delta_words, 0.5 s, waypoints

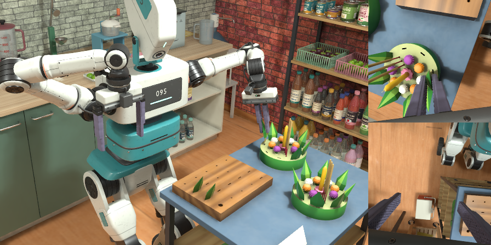R -170 645 1129, 0 100 0, 75 0 66, 128. L 342 800 1505, 23 97 -10, -89 25 39, 12. Base. Camera 1752, 1 46 89, 100 -3 0

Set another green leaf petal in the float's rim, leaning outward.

R right 0 L left 1 down 24 tipaway 0 close 12 B500500500
